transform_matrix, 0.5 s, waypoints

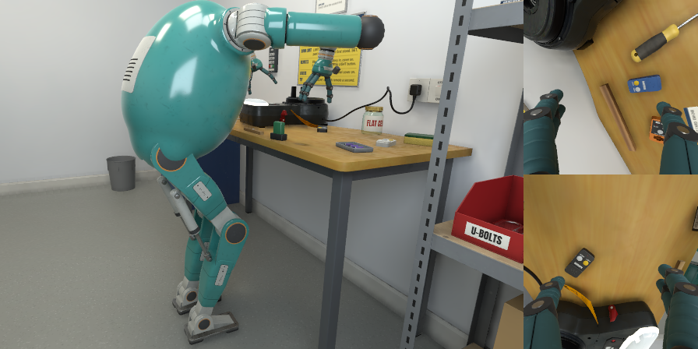R 451 -83 887, -8 14 -99, -99 -10 7, 126, tips 0 -75 145, 12 74 146, -12 74 147. L 530 471 922, 41 -12 -90, -75 51 -41, 126, tips 0 75 145, 12 -74 147, -12 -74 147. Base. Camera -428 -1149 936, 50 83 -26, 86 -51 3
right matrix: 0.090 -0.993 -0.080 0.451 -0.985 -0.101 0.141 -0.083 -0.148 0.066 -0.987 0.887; gripper: 0.126; thumb: 0.000 -0.075 0.145; index: 0.012 0.074 0.146; middle: -0.012 0.074 0.147
left matrix: -0.511 -0.755 0.411 0.530 -0.851 0.512 -0.118 0.471 -0.122 -0.410 -0.904 0.922; gripper: 0.126; thumb: 0.000 0.075 0.145; index: 0.012 -0.074 0.147; middle: -0.012 -0.074 0.147
base: 0.000 0.000 0.000

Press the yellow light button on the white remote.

right matrix: -0.568 -0.814 -0.124 0.469 -0.816 0.536 0.217 -0.210 -0.110 0.224 -0.968 0.867; thumb: 0.000 -0.075 0.146
left matrix: -0.511 -0.752 0.417 0.530 -0.850 0.513 -0.118 0.470 -0.125 -0.415 -0.901 0.922; thumb: 0.000 0.075 0.146; index: 0.012 -0.073 0.147
